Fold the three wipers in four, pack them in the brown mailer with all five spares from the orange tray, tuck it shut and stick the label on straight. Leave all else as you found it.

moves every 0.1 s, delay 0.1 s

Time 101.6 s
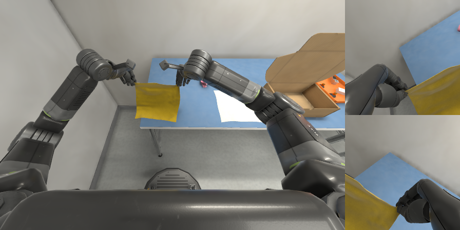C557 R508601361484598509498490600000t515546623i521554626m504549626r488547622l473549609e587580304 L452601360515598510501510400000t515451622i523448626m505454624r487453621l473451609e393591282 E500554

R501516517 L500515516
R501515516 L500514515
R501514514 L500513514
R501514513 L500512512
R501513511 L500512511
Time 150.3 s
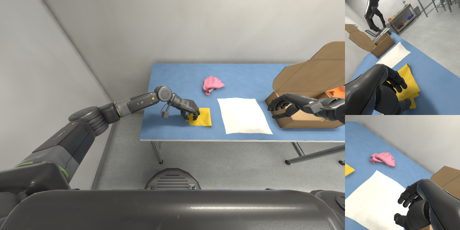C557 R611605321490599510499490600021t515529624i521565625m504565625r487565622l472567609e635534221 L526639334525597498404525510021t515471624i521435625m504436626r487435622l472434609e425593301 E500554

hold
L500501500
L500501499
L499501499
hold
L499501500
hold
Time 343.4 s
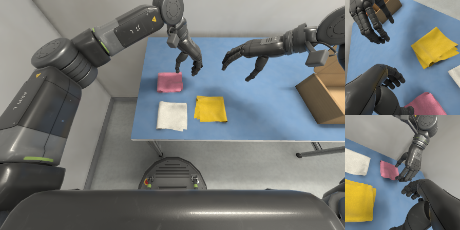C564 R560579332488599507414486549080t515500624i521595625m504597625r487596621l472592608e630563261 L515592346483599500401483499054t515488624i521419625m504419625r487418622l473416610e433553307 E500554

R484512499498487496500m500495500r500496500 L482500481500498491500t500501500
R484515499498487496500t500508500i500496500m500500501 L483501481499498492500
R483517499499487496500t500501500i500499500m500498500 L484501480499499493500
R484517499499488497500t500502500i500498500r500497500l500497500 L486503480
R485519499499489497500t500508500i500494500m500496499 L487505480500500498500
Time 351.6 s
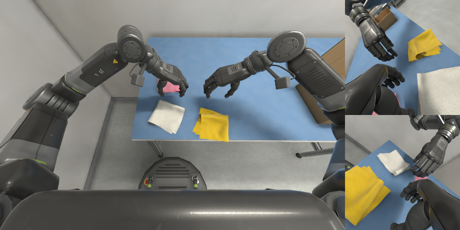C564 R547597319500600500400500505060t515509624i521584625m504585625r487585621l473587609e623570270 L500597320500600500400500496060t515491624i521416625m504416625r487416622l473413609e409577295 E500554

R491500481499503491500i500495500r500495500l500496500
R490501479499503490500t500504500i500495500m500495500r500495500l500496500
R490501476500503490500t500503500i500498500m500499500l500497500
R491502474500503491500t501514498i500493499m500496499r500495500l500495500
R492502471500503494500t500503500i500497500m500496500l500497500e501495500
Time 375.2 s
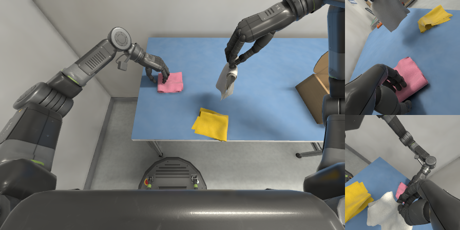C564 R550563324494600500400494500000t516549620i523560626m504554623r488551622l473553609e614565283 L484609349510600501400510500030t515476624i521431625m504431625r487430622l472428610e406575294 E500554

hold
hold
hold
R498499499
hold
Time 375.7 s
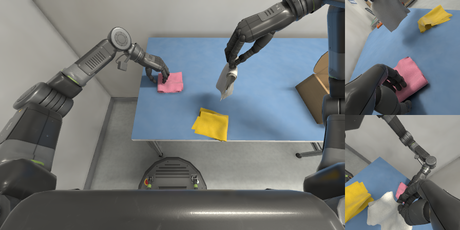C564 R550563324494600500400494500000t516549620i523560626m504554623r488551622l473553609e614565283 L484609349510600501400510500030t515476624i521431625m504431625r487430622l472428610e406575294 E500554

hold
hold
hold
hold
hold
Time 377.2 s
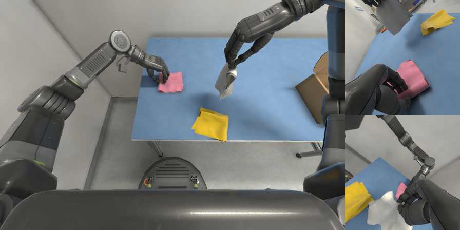C564 R549563324494600500400494500000t516549620i523560626m504554623r488551622l473553609e614565283 L486609349517598500402517500014t515468624i521439625m504440625r487441622l472439610e406577293 E500554

L501499499500500494500t500496500i500505500m500505500r500506500l500506500
L500499499500500496500t500496500i500505500m500506500r500506500l500506500
L500499499500500498500t500495500i500505500m500506500r500506499l501507499
L500499499t500495500i500506500m500506500r500506499
Lt500494500i500506499m500507499
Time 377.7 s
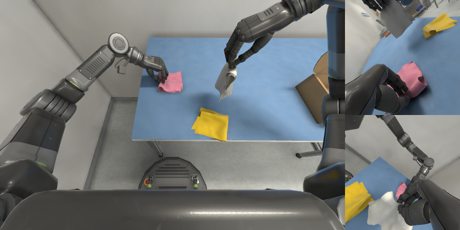C564 R549563324494600500400494500000t516549620i523560626m504554623r488551622l473553609e614565283 L487609349525597500403525500002t515464625i521447626m504448626r487450622l472449609e406580291 E500554

Lt500493500i500506499
Lt500492498m500504498l500501500
Lt502475490i498514495m501509496
R499499499 Lt504460479i497521490m502513493
Lt506454473i496525487m502514492
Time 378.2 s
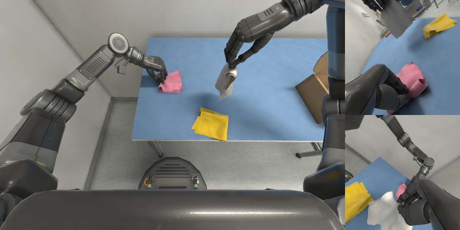C564 R549563324494600500400494500000t516549620i523560626m504554623r488551622l473553609e614565283 L487609349525597500403525500000t516463626i521450625m504452626r487453621l473451609e406580291 E500554

hold
hold
hold
L500497499
L500493499i496525486
L500489499
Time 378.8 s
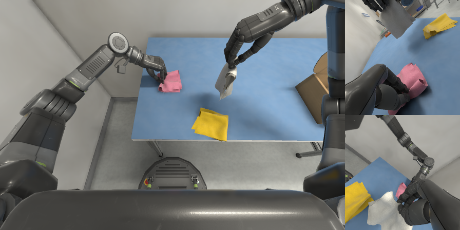C564 R549563324494600500400494500000t516549620i523560626m504554623r488551622l473553609e614565283 L487609349525597500403525500000t516462625i522450626m504454625r487453621l473451609e406580291 E500554

L501486499i496526486
L503485499
L504484499
L505483499
L506483499
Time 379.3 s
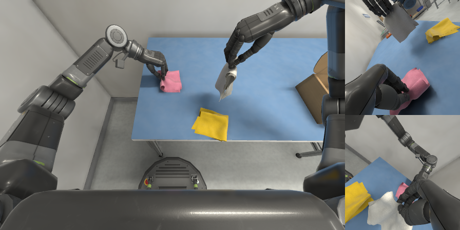C564 R549563324494600500400494500000t516549620i523560626m504554623r488551622l473553609e614565283 L488602349525597500403525500000t516461625i522449626m504454625r487453621l473451609e406577293 E500554

L508483499500500501500
L509483499500500503500
L511483499500500504500e508484510
L511482499500500504500
L511482499500500505500
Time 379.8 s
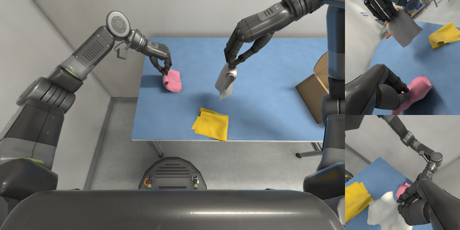C564 R549563324494600500400494500000t516549620i523560626m504554623r488551622l473553609e614565283 L492595349522598500402522500000t516461625i522449626m504454625r487453621l473451609e409572296 E500554

L510482499500500505500
L510482499501500504500
L509482498501500503500
L507481498500500503500
L507481497500500503500
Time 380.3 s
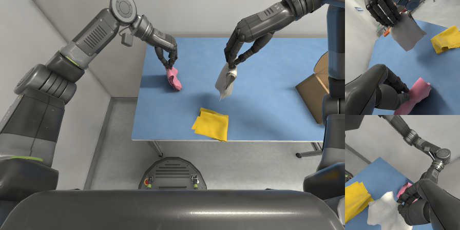C564 R549563324494600500400494500000t516549620i523560626m504554623r488551622l473553609e614565283 L497587349514599501401514500000t516461625i522449626m504454625r487453621l473451609e414565300 E500554

L506482496500500503500
L506483496500500503500
L505483496500500503500
L504484496500500503500
L503485496
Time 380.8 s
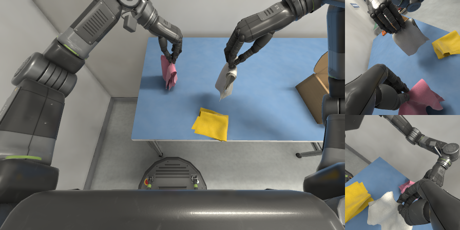C564 R549563324494600500400494500000t516549620i523560626m504554623r488551622l473553609e614565283 L500578348509600500400509500000t516461625i522449626m504454625r487453621l473451609e418559303 E500554

L503486495500500502500
L502487496
L502489496500500502500
hold
L500496498
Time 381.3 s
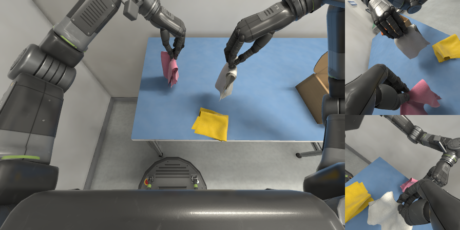C564 R549563324494600500400494500000t516549620i523560626m504554623r488551622l473553609e614565283 L502572346505600500400505500000t516460625i522449626m504454625r487453621l473451609e420555304 E500554

hold
hold
hold
hold
hold
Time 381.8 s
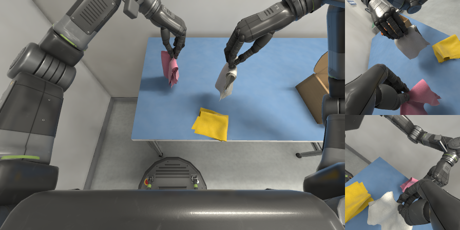C564 R549563324494600500400494500000t516549620i523560626m504554623r488551622l473553609e614565283 L502572346505600500400505500000t516460625i522449626m504454625r487453621l473451609e420554304 E500554

hold
hold
hold
B500499500
B499493500
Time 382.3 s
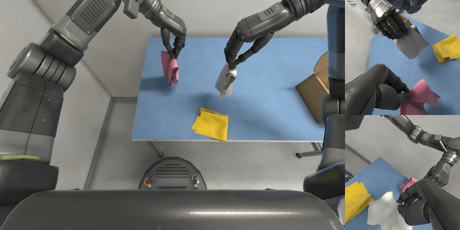C564 R549563324494600500400494500000t516549620i523560626m504554623r488551622l473553609e614565283 L502572346505600500400505500000t516460625i522449626m504454625r487453621l473451609e420554304 E500554

B498483500
B497472500
B496462500
B495453500
B495445500
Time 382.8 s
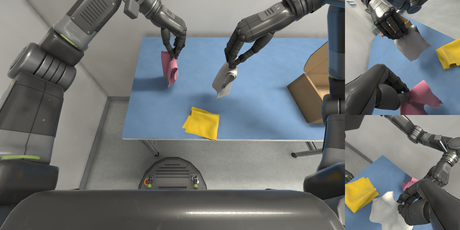C564 R550562324495600500400495500000t516549620i523560626m504554623r488551622l473553609e613565283 L503572346505600500400505500000t516460625i522449626m504454625r487453621l473451609e419554304 E500554

B494440500
B493437500
B493435500
B494435500
B494438500
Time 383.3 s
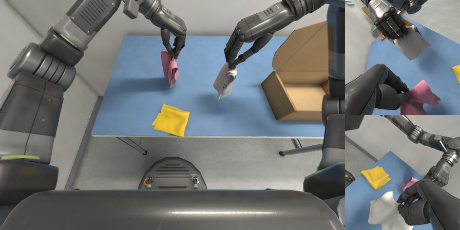C564 R549563324494600500400494500000t516549620i523560626m504554623r488551622l473553609e611565284 L502572346505600500400505500000t516460625i522449626m504454625r487453621l473451609e417554305 E500554

B494442500
B494447500
B495455500
B496464500
B498473500
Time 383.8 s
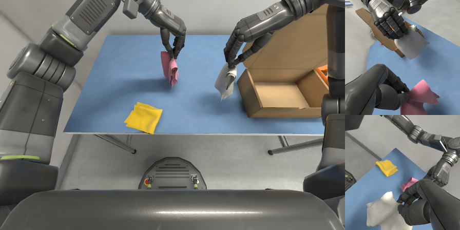C564 R549563324494600500400494500000t516549620i523560626m504554623r488551622l473553609e611565284 L502572346505600500400505500000t516460625i522449626m504454625r487453621l473451609e417554304 E500554

B499484500
hold
hold
hold
hold
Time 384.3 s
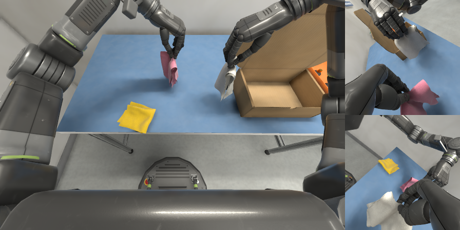C564 R548563324495600500400495500000t516549620i523560626m504554623r488551622l473553609e614565284 L502572346505600500400505500000t516460625i522449626m504454625r487453621l473451609e420554304 E500554

hold
hold
hold
hold
hold
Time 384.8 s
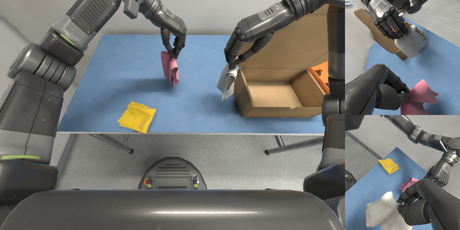C564 R549563324494600500400494500000t516549620i523560626m504554623r488551622l473553609e614565283 L502572346505600500400505500000t516460625i522449626m504454625r487453621l473451609e420554304 E500554

hold
E486492
E458476
E424456
E398441
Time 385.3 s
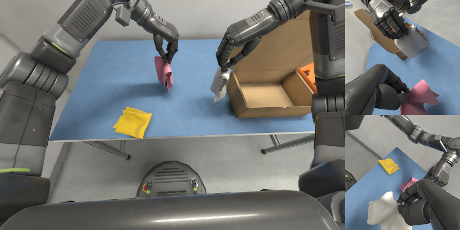C561 R541563327494600499400494492000t516549620i523560626m504554623r488551622l473553609e609566292 L493573345505600500400505491000t516460625i522449626m504454625r487453621l473451609e414555296 E495552

E389436
E401442
E431460
hold
hold
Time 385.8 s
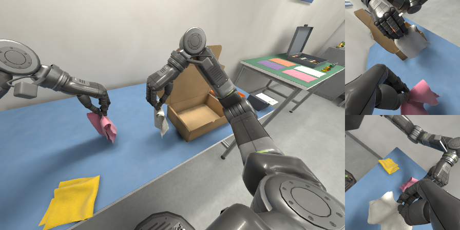C543 R492570331495600497416494447000t516549620i523560626m504554623r488551622l473553609e569572331 L441579325504600503416505446000t516460625i522449626m504454625r487453621l473451609e394561246 E467535

hold
hold
hold
hold
hold
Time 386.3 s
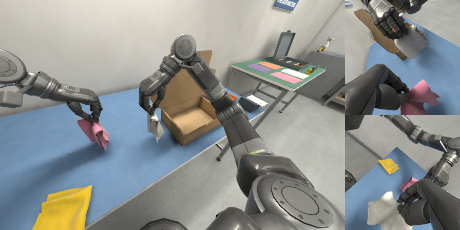C542 R489570331496600496417494444000t516549620i523560626m504554623r488551622l473553609e566572333 L438579323504600503417505444000t516460625i522449626m504454625r487453621l473451609e393561242 E466534

hold
hold
hold
hold
hold
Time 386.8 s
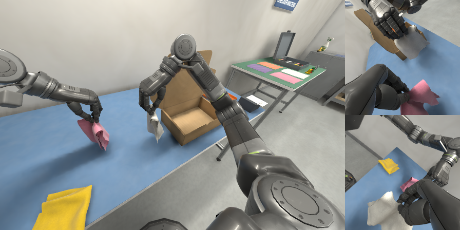C542 R489570331496600496417494444000t516549620i523560626m504554623r488551622l473553609e566572333 L438579323504600503417505444000t516460625i522449626m504454625r487453621l473451609e393561242 E466534

hold
hold
hold
hold
R501503500
R503508502501500500500
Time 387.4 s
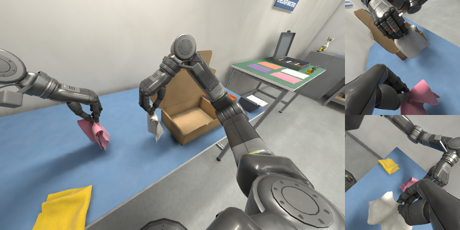C542 R489570331496600496417494444000t516549620i523560626m504554623r488551622l473553609e566572333 L438579323504600503417505444000t516460625i522449626m504454625r487453621l473451609e393561242 E466534

R505511504
R505511505
R506512505501500501500
R506513506
R507513506
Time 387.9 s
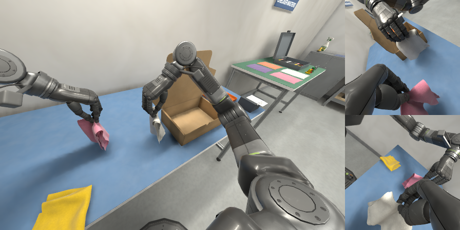C542 R491575333495600497417495444000t516549620i523560626m504554623r488551622l473553609e569575332 L438579323504600503417505444000t516460625i522449626m504454625r487453621l473451609e393561242 E466534

R508512507501500500500
R509511507
R510510508501500500500
R512508508501500501500
R513506508
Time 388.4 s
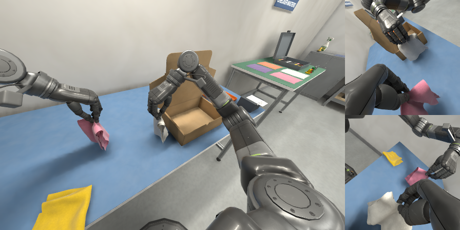C542 R495581337495600499417495444000t516549620i523560626m504554623r488551622l473553609e574578330 L438579323504600503417505444000t516460625i522449626m504454625r487453621l473451609e393561242 E466534

R514503509501500501500
R515502510
R517501512
R519501513500500501500
R520501513
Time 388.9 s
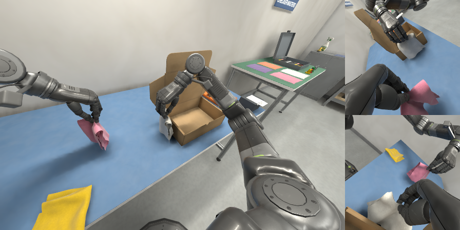C542 R502585343493600500417494444000t516549620i523560626m504554623r488551622l473553609e580578327 L438579323504600503417505444000t516460625i522449626m504454625r487453621l473451609e393561242 E466534

R521501512500500502500
R520502511
R519503512500500502500
R518506512
R518508512500500502500
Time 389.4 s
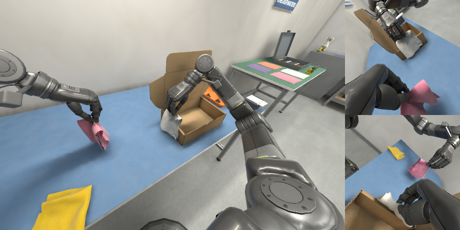C542 R511586349491600500418492444000t516549620i523560626m504554623r488551622l473553609e586577325 L438579323504600503417505444000t516460625i522449626m504454625r487453621l473451609e393561242 E466534

R518510511499500502500
R518511510499500502500
R517512509499500502500
R515513509499500502500
R514513509e508499495
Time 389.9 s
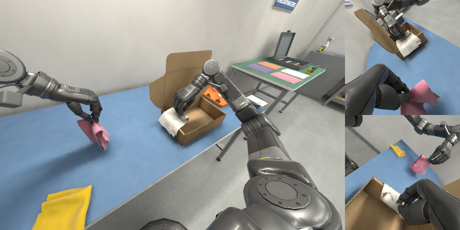C542 R521592355487599498418488444000t516549620i523560626m504554623r488551622l473553609e592578321 L437579323504600503417505444000t516460625i522449626m504454625r487453621l473451609e393561242 E466534

R513515508499500501500
R512516507499500502500
R512517506499500502500
R511516506499500502500
R511515506
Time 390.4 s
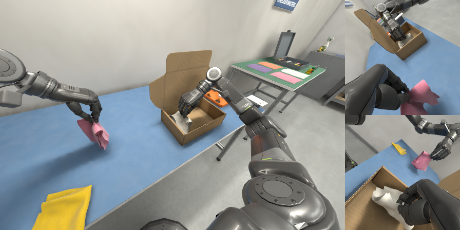C542 R527600360483598496418484444000t516549620i523559626m504554623r488551622l473553609e595578319 L437579323504600503417505444000t516460625i522449626m504454625r487453621l473451609e393561242 E466534

R510514506499500502500
R510514505499500502500
R510514505499500502500
R509513505499500502500
R509511505499500502500
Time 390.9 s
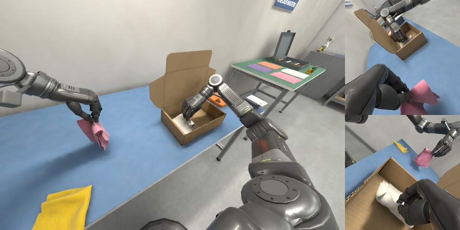C542 R532607363480598494419480445000t516549620i523559626m504554623r488551622l473553609e596580318 L437579323504600503417505444000t516460625i522449626m504454625r487453621l473451609e393561242 E466534

R509509505498500502500
R510508505498500502500
R510506505499500502500
R509505505499500502500
R508504504
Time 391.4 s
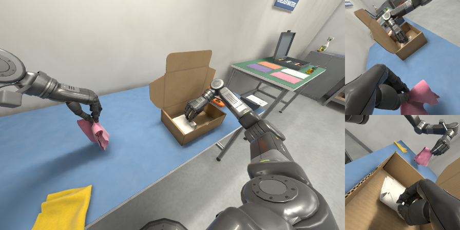C542 R537613366476597491420475446000t516549620i523559626m504554623r488551622l473553609e595582318 L437579323504600503417505444000t516460625i522449626m504454625r487453621l473451609e393561242 E466534

R505502502
R502500500500500500500
hold
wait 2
R501498499t503520489i497479491m500495498r500502500l500502500
R501498500t500498500i498493497m500504501r500509500l500506500
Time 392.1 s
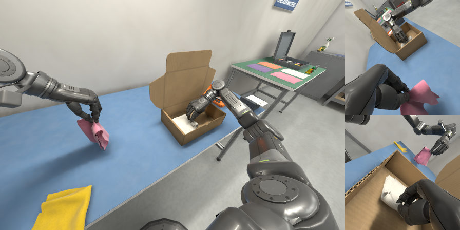C542 R539614368475596490420473446000t516549620i523559626m504554623r488551622l473553609e594582318 L437579323504600503417505444000t516460625i522449626m504454625r487453621l473451609e393561242 E466534

R502497500t499488504i499498499m500504502r500507500l500507500
R502497500t500480504i500504499m501510502r500511500l500511500
R502496500t500480503i500507500m500509501l500509500
R501496500t500489501i500506500m500506500
Rt500498500
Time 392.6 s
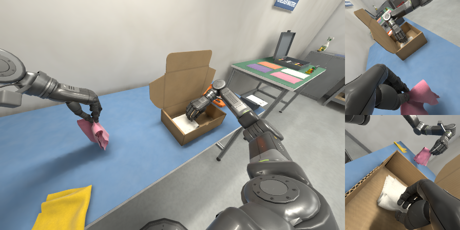C542 R540613369475596490420473446017t515531625i521562625m504563625r488563621l472564609e594582318 L437579323504600503417505444000t516460625i522449626m504454625r487453621l473451609e393561242 E466534

hold
hold
R501492499i500501500m500501500r500501500l500501500
R503486500t500498500i500503500m500503500r500503500l500503500
R504479501
R503476500501500499500
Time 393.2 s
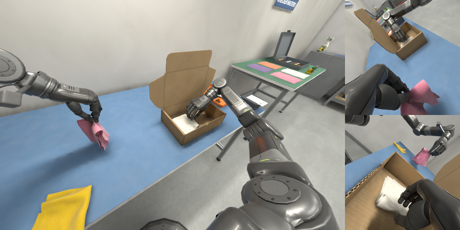C542 R541611369475596490420473446022t515528624i521566625m504566625r488566621l472568609e594581319 L437579323504600503417505444000t516460625i522449626m504454625r487453621l473451609e393561242 E466534

R503473499502500498500
R503471498502500497500t500497500i500502500m500502500r500502500l500503500
R502469497503501496500
R501469496503501495500t500498500r500502500l500502500
R499469495503504495500e504486501
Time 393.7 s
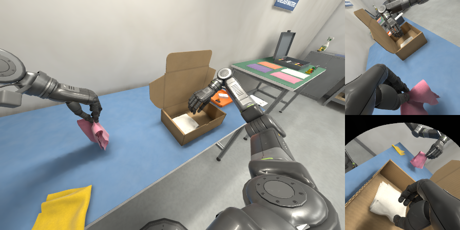C542 R542598369478597493419478445029t515525625i521569625m504569625r488569622l472572609e594576320 L437579323504600503417505444000t516460625i522449626m504454625r487453621l473451609e393561242 E466534

R498471494502507496500
R496473492502510496500
R495475491502511496500
R495478492502511496500
R495482493502510497500
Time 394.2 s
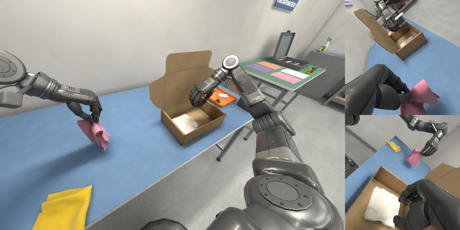C542 R541585367486599499412487455030t515524625i521569625m504569625r488570622l472572609e598571319 L437579323504600503417505444000t516460625i522449626m504454625r487453621l473451609e393562242 E466534

R497488495
R498494497501503500500
hold
hold
R500499499
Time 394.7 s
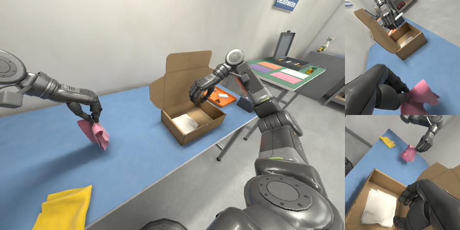C542 R540581366488599502407490464030t515524625i521569625m504569625r488570622l472572609e600569317 L437579323504600503417505444000t516460625i522449626m504454625r487453621l473451609e393562242 E466534

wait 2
L500499497
L501500491
L503500484500500501500
L504500477500500502500
L506500473
